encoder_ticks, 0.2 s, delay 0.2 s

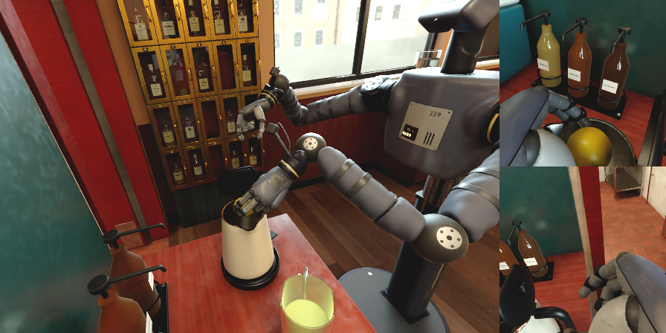R joints 52 51 -26 115 -121 77 -102, 582 -210 1248, 25 65 -72, 93 -36 0, 25, tips 15 19 125, 15 74 126, 6 44 74, -10 40 66, -21 39 60. L joints 58 7 -53 90 6 -88 106, 672 -19 1139, 45 -45 -77, -74 -67 -4, 42, tips 14 -17 124, 23 -73 125, 6 -75 125, -10 -43 56, -22 -42 51. Torso joints 807. Camera 794 462 1517, -25 -84 -47, -94 32 -7
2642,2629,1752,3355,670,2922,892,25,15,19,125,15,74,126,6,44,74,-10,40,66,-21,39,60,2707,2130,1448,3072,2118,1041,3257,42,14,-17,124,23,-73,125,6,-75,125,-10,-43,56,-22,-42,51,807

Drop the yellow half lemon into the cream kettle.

2643,2629,1752,3355,671,2923,892,25,15,20,125,15,75,126,6,43,74,-10,40,66,-21,39,60,2697,2124,1440,3055,2104,1063,3266,27,15,-28,122,23,-68,124,6,-69,124,-11,-43,56,-22,-42,51,806
